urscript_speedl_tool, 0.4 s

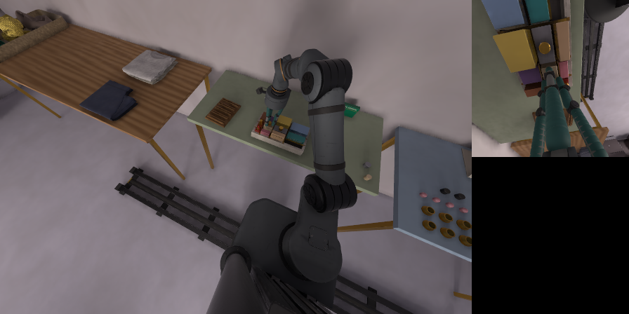R 180 658 551, 1 100 0, 11 0 -99, 25. Base. Camera 752, 0 89 46, 100 0 0

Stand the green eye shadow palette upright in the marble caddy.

speedl(in_tool([0.005, -0.002, -0.039, 0.01, 0.00, 0.00]), a=5)
rq_move(204)
set_base([0.000, 0.000, 0.000])
